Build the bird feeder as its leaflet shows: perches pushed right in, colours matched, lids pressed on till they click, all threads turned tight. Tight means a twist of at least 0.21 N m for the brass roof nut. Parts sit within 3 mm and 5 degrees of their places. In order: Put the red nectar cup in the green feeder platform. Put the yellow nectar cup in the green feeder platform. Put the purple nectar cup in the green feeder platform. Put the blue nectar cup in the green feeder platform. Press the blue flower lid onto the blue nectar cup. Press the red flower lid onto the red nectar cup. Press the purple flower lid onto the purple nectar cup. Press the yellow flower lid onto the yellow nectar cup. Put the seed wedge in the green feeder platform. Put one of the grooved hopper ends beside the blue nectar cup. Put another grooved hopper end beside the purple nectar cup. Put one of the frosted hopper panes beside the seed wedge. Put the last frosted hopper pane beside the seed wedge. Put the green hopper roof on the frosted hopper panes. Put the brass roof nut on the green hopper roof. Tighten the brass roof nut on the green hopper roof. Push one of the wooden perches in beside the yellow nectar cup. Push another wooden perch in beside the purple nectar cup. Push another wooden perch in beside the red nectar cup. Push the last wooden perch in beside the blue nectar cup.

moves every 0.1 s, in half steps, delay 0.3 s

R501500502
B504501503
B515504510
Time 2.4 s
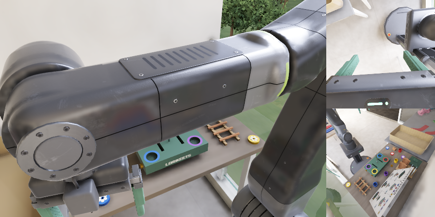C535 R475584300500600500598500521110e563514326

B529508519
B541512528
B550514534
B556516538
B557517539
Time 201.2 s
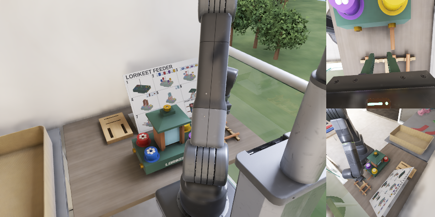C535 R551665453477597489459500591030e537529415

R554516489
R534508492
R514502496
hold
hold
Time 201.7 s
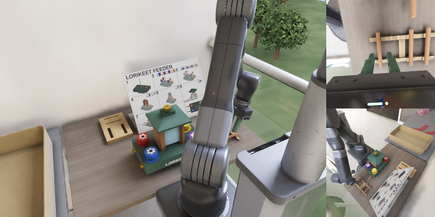C535 R571670450477597490460500592030e551534419

R499506498
R499516498
R497532497
R497544497
R497542499
R500534500
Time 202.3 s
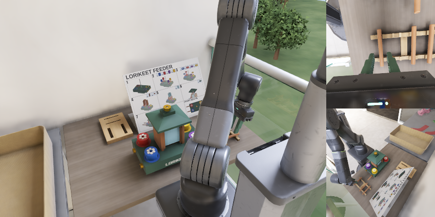C535 R572672450477597490460500592030e552536420

R499518498
hold
hold
R499498498502500499470
hold
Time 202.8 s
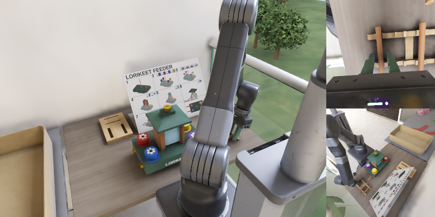C535 R572681450477597490460500592030e555542427

hold
hold
hold
hold
hold
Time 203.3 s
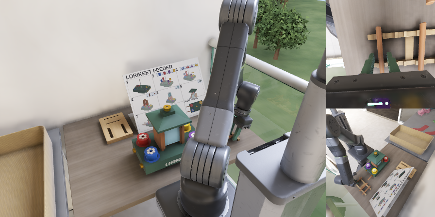C535 R572682449478597490460500592025e555541426

hold
R497472497
R489448494
R465440480
R443446468500498500500
R440454467
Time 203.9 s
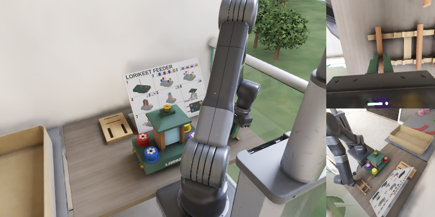C535 R572680449478597490460500592011e554540425

R448462470498498501500
R463474479499498503500
R477484488
R489492494
hold
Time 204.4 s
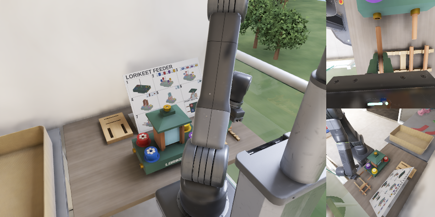C535 R560666443478597490459500591011e543529412

hold
hold
R499518498500498500500
R498536496
R497542497
R495536498
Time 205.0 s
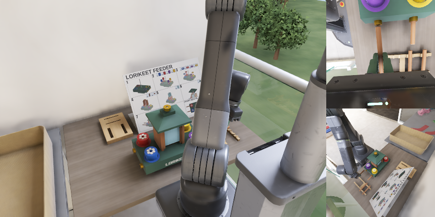C535 R557664441477597490458500591011e541527410

R491524495
R488512492
R483504492
R483500492
R489498494
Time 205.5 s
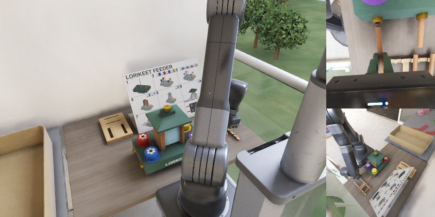C535 R556673441477597490457500591011e543532418

hold
hold
hold
R483500490
R464500483
R458498479
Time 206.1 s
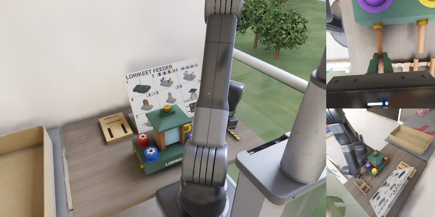C535 R553674440477597490457500591011e542532418

R461498480
R469498483
R477500488
R488500492500498500500
hold
